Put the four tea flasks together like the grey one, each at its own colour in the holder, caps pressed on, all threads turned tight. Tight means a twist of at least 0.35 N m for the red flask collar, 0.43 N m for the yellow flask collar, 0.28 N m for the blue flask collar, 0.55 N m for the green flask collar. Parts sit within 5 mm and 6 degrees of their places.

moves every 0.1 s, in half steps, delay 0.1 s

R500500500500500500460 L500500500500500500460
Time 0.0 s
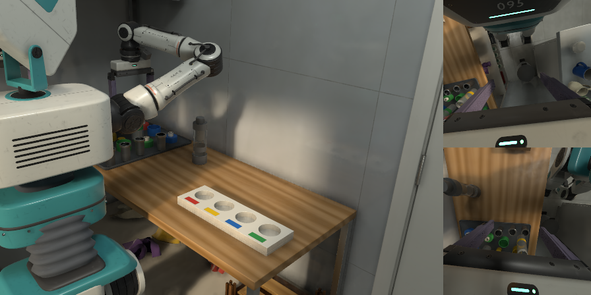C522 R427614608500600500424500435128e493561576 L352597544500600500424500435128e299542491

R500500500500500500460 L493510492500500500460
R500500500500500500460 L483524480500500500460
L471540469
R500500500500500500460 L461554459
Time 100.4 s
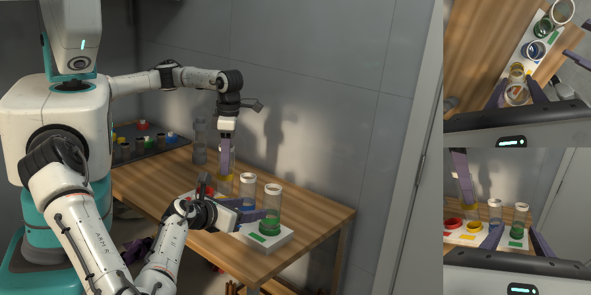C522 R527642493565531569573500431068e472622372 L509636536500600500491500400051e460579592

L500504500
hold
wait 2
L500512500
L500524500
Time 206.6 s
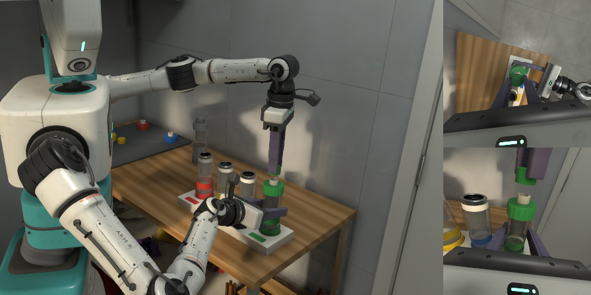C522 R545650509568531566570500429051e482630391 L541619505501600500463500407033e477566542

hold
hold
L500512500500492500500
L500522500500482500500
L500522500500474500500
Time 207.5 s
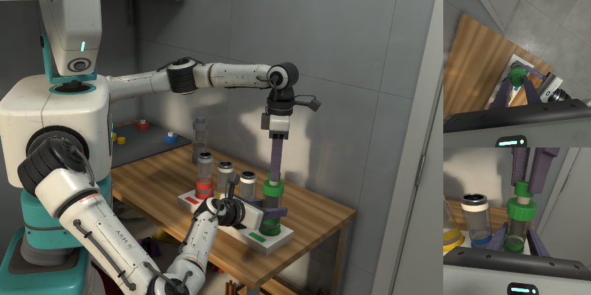C522 R545650509568531566570500429051e482630391 L541623505501600500492500400033e478568544

L499506502500462500500
L500504500500462500500
L500502500502464501500
L500502500502478501500
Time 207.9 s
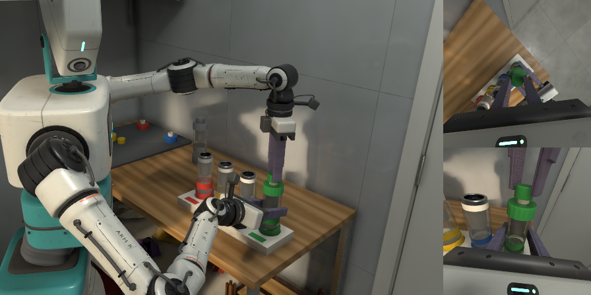C522 R545650509568531566570500429051e482630391 L541624505501600500521500402033e478568545

L500500500500492500500
hold
hold
L500504500
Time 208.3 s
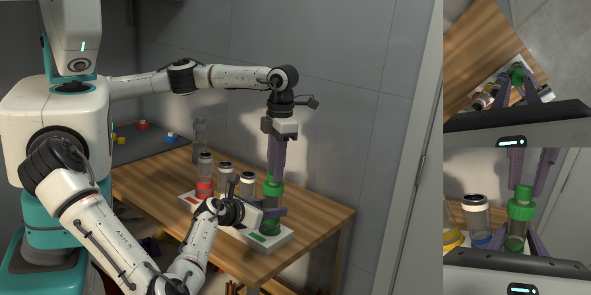C522 R545650509568531566570500429051e482630391 L541625505501600500527500404033e478568544

L500508500
L499510502
R500500500500500500517 L499508502500500500510
L499504502500500500509
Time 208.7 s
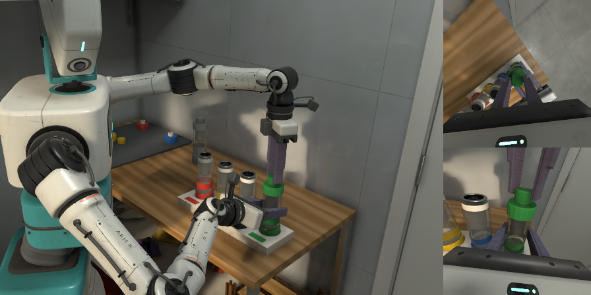C522 R545650509568531566570499429051e482630391 L541626505501600500527500404033e478569545

hold
hold
hold
hold
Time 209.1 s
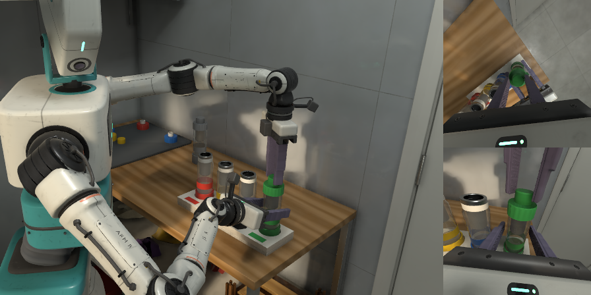C522 R545650509568531566570500428068e482630391 L541626505501600500527500404042e478569545

L500498500
L500490500
L500482500
L498482499
L498484499
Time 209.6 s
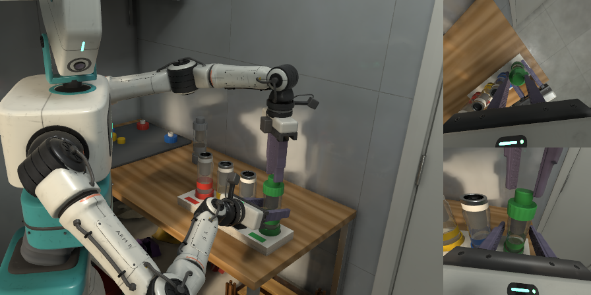C522 R545650509568531566570500428068e482630391 L541624505501600500527500404042e478568545

hold
hold
hold
L502500501500500500471
hold
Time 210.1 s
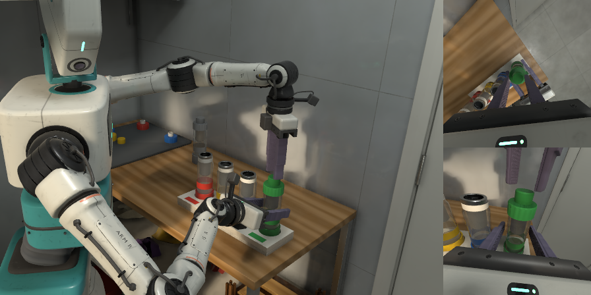C522 R545650509568531566570500428068e482630391 L541622505501600500527500404042e477567544

L500500500
hold
hold
hold
L500504500
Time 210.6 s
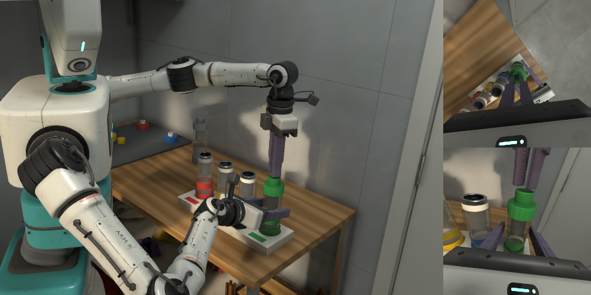C522 R545650509568531566570500428068e482630391 L541622505501600500527500404013e477567544

L500510500
L500514500
L500514500
L500518500
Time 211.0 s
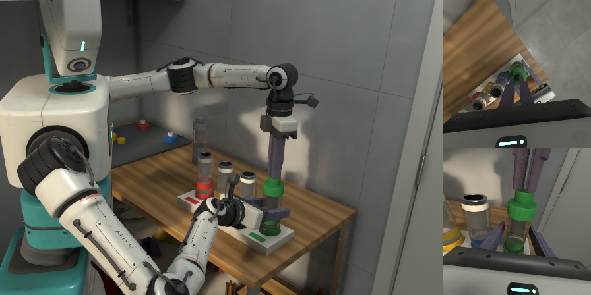C522 R545650509568531566570500428068e482630391 L541624505501600500527500404013e477568545

L500524500
L500530500
L502534501
L502538501
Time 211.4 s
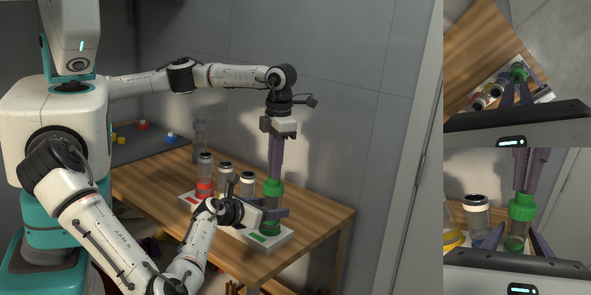C522 R545650509568531566570499428068e481630391 L541624505502600500527499404013e478568545

hold
R504502500
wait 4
R506504501
R508506502
R506504501
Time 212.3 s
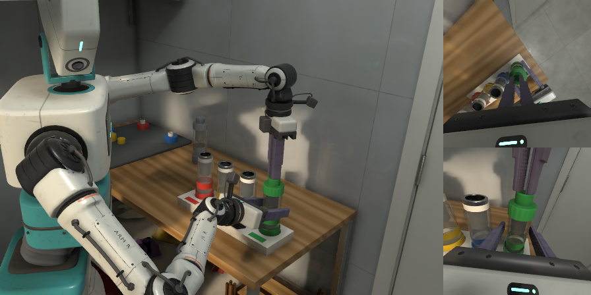C522 R545650509568531566570499428068e482630391 L541624505502600500527499404013e478568545

hold
hold
R492498489 L502520501
R481492476 L499500502
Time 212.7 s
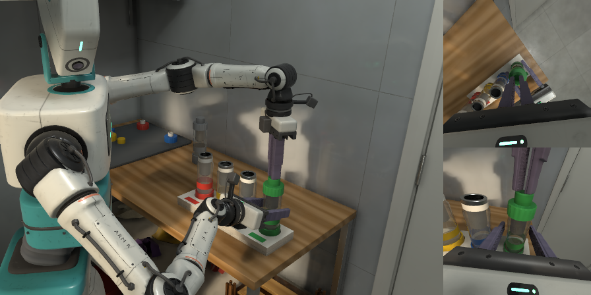C522 R545650508568531566570499429068e482630391 L541624505502600500527499404013e478568545

R470488466 L496480507501496503500
R463482462 L491462518500490500500
R456480459 L475456539501480498500
R453482461 L459464560500472500500
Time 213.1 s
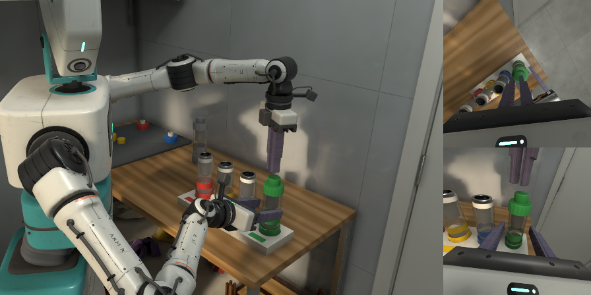C522 R538646501568531566570500429068e478628384 L539619508501600500532500405013e477566546

R447486485 L445476577499462502500
R440490511 L436488586499456502500
R438494535 L430498590500454500500
R444500550 L427504590501452503508
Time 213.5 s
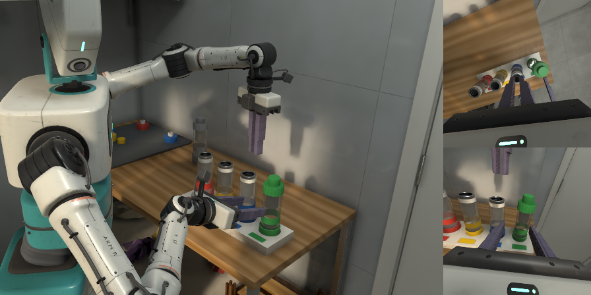C522 R526644499568531566570500429068e474628379 L527614525501600500558499419013e471562569

R459504560 L431508588501450503500
R476510562 L435510585501450503515e438500583
R506516557 L434512583499452502500e431502579
R532520551 L435512581499452502506
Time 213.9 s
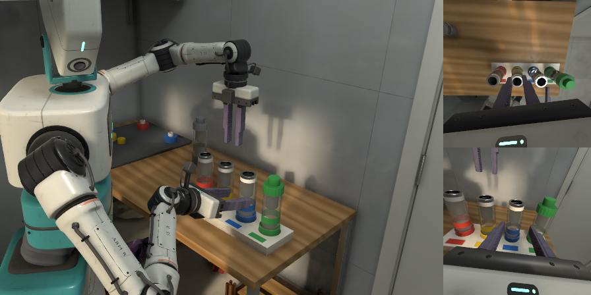C522 R518645512568531566570500428068e476636392 L512616544501600501584499446028e458563590

R541520547500500500500 L437514580501450503500
R539518541 L440514579501450503507
R532516533 L441514577501452503500
R526514527 L443516578499452502506
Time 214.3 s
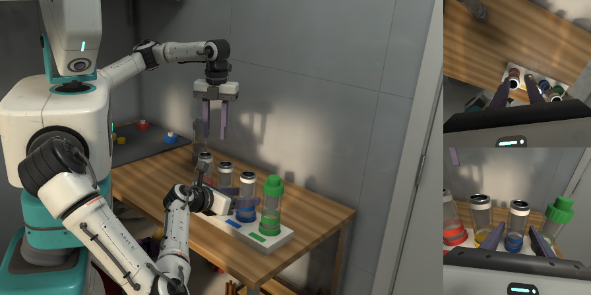C522 R527649522568531566570499428068e479638402 L498619561501600500598499480041e442565605

R517508516 L443516578499452502500
L444516577502452501507
L445516577502452501500
L447516578501452503506
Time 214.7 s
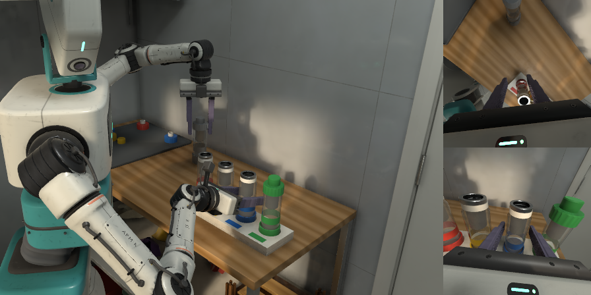C522 R530650525568531566570500428068e481638405 L486622578501600500599499517054e425570614

L449516579499450502500
L450518578500450500507
L451518580502452501500
L452518581501452503504
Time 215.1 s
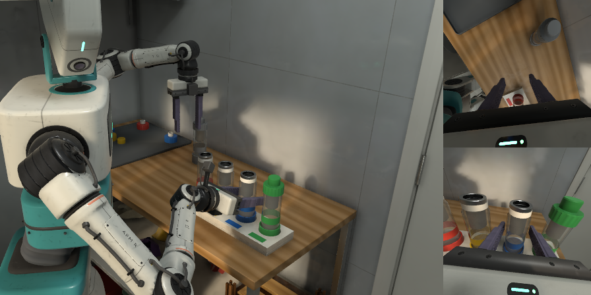C522 R530650525568531566570500428068e480638405 L475626595500600500585500552067e408576619

L456520583502452501500
L455520585502452501500
L457520586500452500500
L459520587500452500500
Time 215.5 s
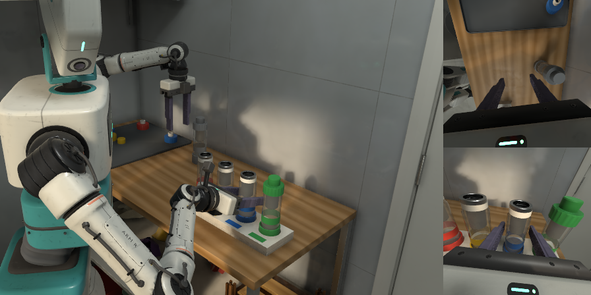C522 R530650524568531566570500428068e480638405 L465630614500600500561500580071e394581619

L461522590502452501500
L464524594502452501500
L467526596502452501500
L471526598502452501500
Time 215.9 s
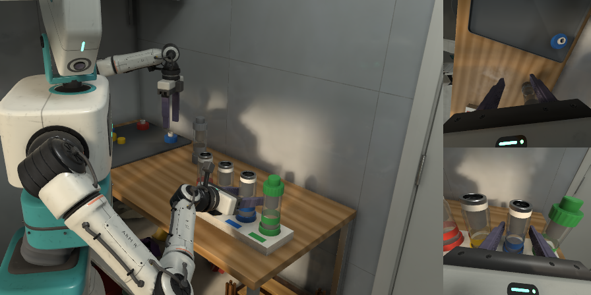C522 R530650524568531566570500428068e480638405 L457635634500600499528501596071e386584618

L474528601502452501500
L478530606503452499500
L484532607503452499500
L490536605502454501500
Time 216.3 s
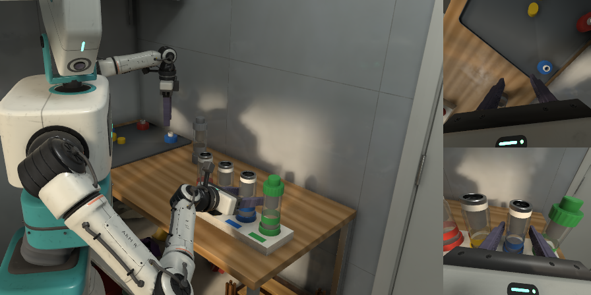C522 R530650524568531566570499428068e480638405 L451641657500600499491501600071e387584618

Re500500500 L498538598502460501500e566486508
L505538589503466499500
L507534572505478498500
L507538551503488499500
